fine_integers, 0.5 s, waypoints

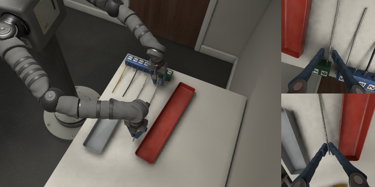R 670 -378 877, 0 0 -100, 100 -9 0, 3. L 703 -25 855, 15 -1 -99, -98 10 -15, 28. Camera 782 -810 1998, -12 51 -85, 96 27 3
66984,-37753,87747,-23233,-21133,21,310,70345,-2497,85466,-20378,22517,-1659,2817

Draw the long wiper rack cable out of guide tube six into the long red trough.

66973,-37950,87803,-23229,-21128,15,0,70319,-2627,85458,-20368,22491,-1697,16
